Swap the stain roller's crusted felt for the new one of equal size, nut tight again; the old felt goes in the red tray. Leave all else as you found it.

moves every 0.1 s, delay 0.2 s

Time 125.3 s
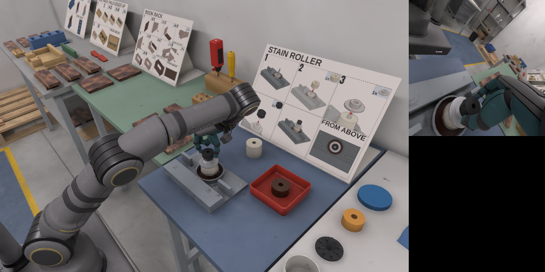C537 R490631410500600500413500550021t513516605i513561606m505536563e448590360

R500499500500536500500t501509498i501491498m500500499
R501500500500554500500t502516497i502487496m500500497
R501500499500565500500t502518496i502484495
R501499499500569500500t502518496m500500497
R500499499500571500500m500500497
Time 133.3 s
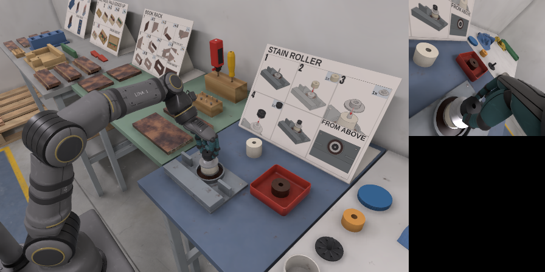C537 R491631409499600502572502430018t512518604i512559605m506537553e423574360

R499499500498551500500
hold
hold
R500499500499503501500
hold
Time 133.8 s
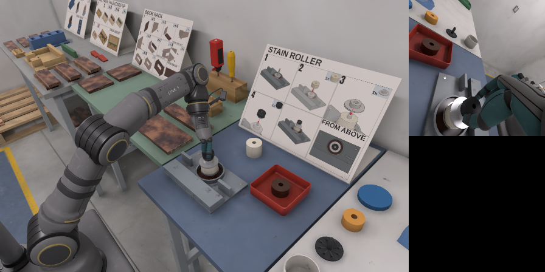C537 R490631409501600501506501400018t512518604i512559605m506537553e439586372

hold
hold
R500499500500499500500t501509498i502490498
R500499500500494500500t500501500i500499500
R501499500500475500500t500499500i500501500
R501499500500454500500t500498500i500501500
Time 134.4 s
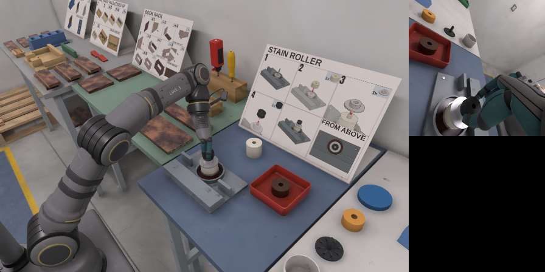C537 R490631409500600500505500400018t512518604i512559605m506537553e439587373

R501499500500438500500t500498500i500501500e462466466
R500499500500432500500t500497500i500502500
R500499500500430500500t500497500i500503500
R499500500500429500500t500497500
R499500500500430500500t500499500m500499503
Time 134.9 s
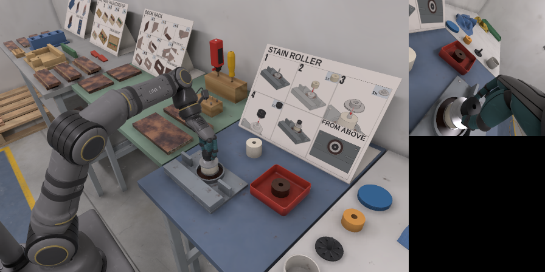C537 R491631410500600501570501428023t513514604i512562605m506537553e424574360

R500501500500431500500i500501500m500500505
R501500500501435499500m500499506
R502498500501439499500m500500505
R503497500502443498500
R503497500502444498500
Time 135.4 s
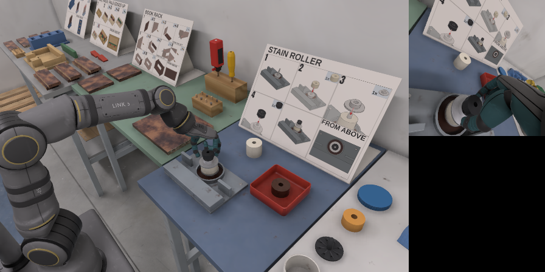C537 R490632410497600499599503511026t513513604i512565605m506537558e406569355

R503498500501443499500m500500501
R502498501501438499500
R501499502501433499500m500500501
R501499502502430499500
R501499501502429500500
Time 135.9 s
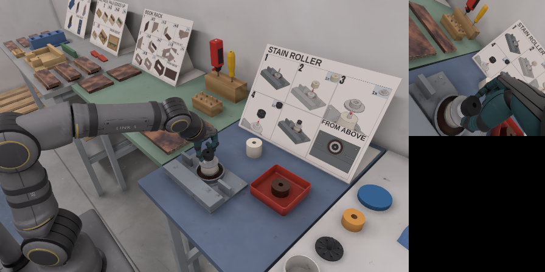C537 R490631409499600498559502581026t513513604i512565605m506536561e409569353

R501500500501429500500e566527497
R500500499501429500500m500500501
R500500498501429500500
R500500498500432501500
R500500499500450501500
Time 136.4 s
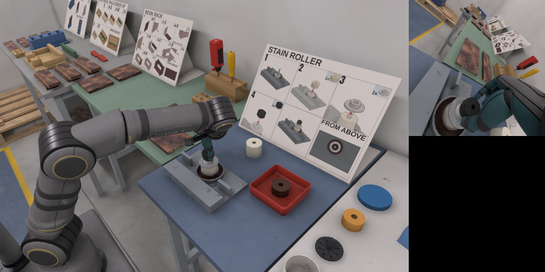C537 R490631410500600499462501592026t513513604i512565605m506536562e433578353

hold
R500500499
hold
hold
hold
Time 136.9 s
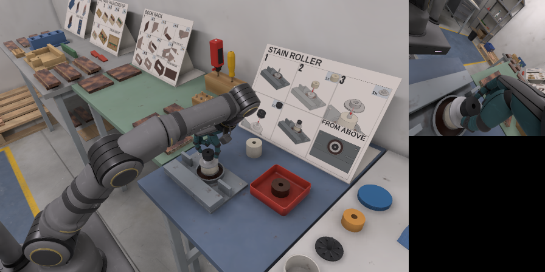C537 R490631410500600500414500551026t513513604i512565605m506536562e448590359

Rt500505500i500495500
hold
R500499500500503500500t500505500i500495500
R500500500500509500500t500504500i500495500
R500500500500527500500t500499500i500494500
R500500500500547500500t501505499i501494499m500500499
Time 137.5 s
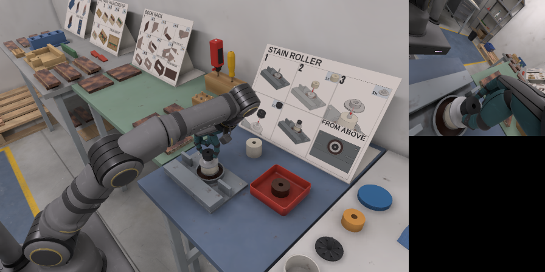C537 R490631410500600500416500554019t512517605i512560605m506536562e447589358

R500499500500562500500t502512497i502489497m500500497
R501499500500568500500t502519496i502485496
R501499499500570500500i502486496m500500497
R501499499500571500500t503519496i502485496m500500497
R501500499500571500500
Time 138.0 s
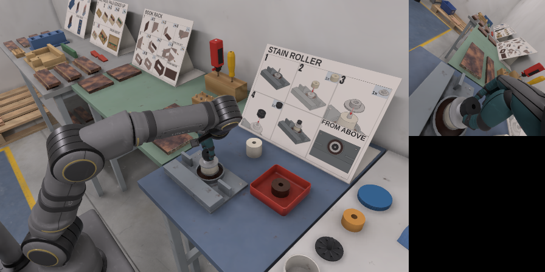C537 R490631410500600499471501596018t512517604i513558605m506537560e434578352

R501500499500570499500t504518496m500500497
R500500499500566499500
R500500499501562499500
R500500500501558499500t503516496i502483495m500500498
R500500501500556499500
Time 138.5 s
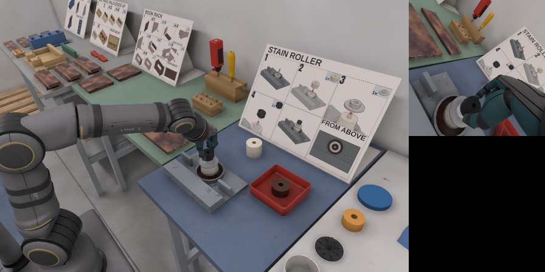C537 R491631410499600499565502576017t512519604i513559606m506537556e410570353

R500500501500557499500
R500500501499561499500m500501498
R501499500499566499500
R501499500499569498500
R501499500499571498500
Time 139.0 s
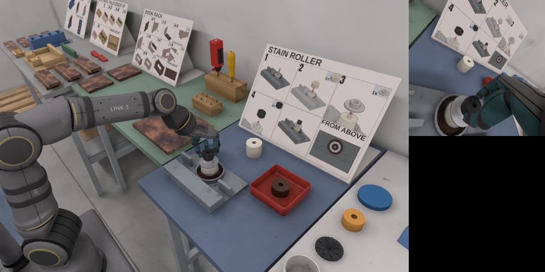C537 R490631410498600500600502503017t512520604i512560605m506537553e406570355

R501499500499571498500e563524525
R501499500499572499500
R501500500498571500500
R500500499498568500500
R500500500498548500500
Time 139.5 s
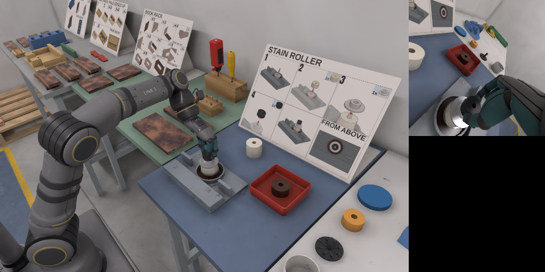C537 R490631410500600502546502411017t512519604i512559605m506538553e432579366

R500500500498526500500
R500499500499510500500
hold
hold
hold
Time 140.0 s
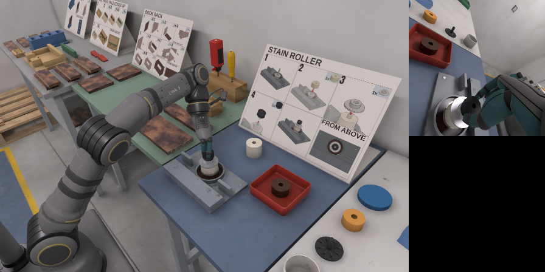C537 R490631410500600500505500400017t512519604i512559605m506538553e439586373

R500500500500499500500t502508498i501491498
R500500500500494500500t499500500i500499500
R501499500500476500500t500499500i500501500
R501499500500456500500t500499500i500501500
R501499499500441500500t500498500i500502500
R500499499500434500500t500497500
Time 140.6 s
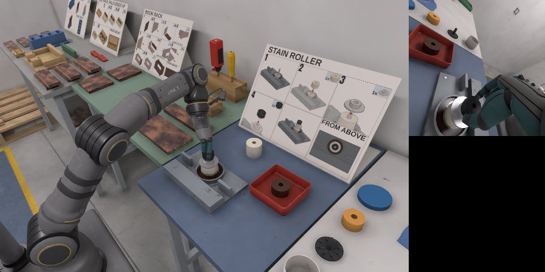C537 R490631410500600500513500401020t512518604i512561606m506538553e438585372

R500500500500433500500t500496500i501504500m500499504
R500500500500432500500t500496500i501503500m500499506
R500500500500432500500t500498500m500499507
R499500500500433500500m499500505
R500499500500436499500t500501500m499500504
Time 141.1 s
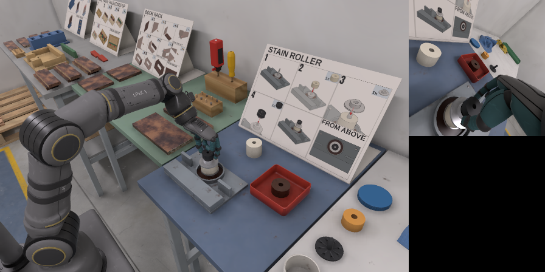C537 R491631410499600501586501450026t513513605i513565606m506537556e420572359

R501498501501440499500
R503497500501443499500
R503497500502444498500
R503498500501442498500
R502499501501439499500
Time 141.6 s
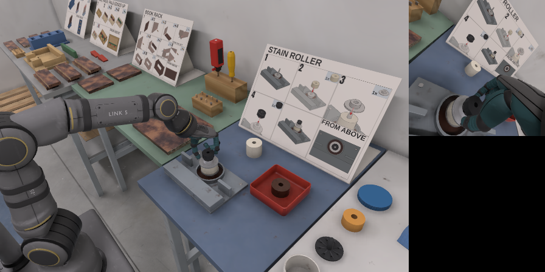C537 R490632410498600499593502538026t513513605i513566606m505536562e404569354

R501499502501435500500
R501499502502432500500
R501499501502431500500
R501500500502431500500e561522496
R500500500501432500500
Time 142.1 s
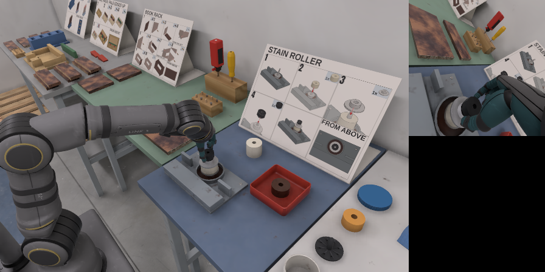C537 R490631410499600498529502596026t513513605i513566606m505536562e416571353

R500500499501432500500
R500500498501439500500
R500500499500459501500
R500500499
hold
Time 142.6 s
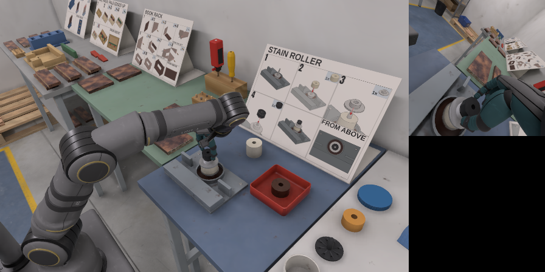C537 R490631410500600500431500573026t513513605i513566606m505536562e443584356

R500500499500499500500
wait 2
Rt500501500i500499500
Rt500505500i500495500
hold
R500500500500501500500t500505500i500495500
